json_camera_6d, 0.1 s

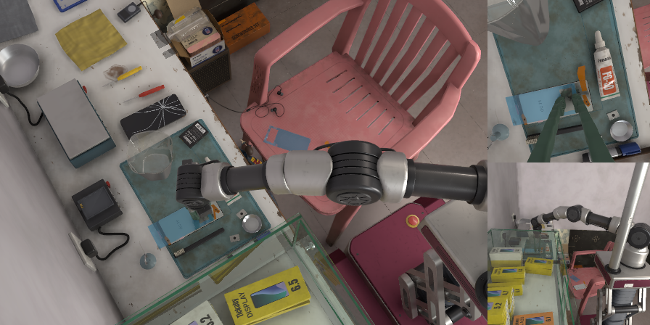R -107 121 1564, -1 28 96, 88 -46 15, 14. Camera 2442, -2 -35 -94
{"arm": {"position": [-0.107, 0.121, 1.564], "rotation": [-0.483, -0.841, 0.244, 0.875, -0.461, 0.147], "gripper": 0.014}}

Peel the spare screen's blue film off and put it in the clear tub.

{"arm": {"position": [-0.109, 0.130, 1.576], "rotation": [-0.484, -0.840, 0.246, 0.875, -0.461, 0.147], "gripper": 0.016}}
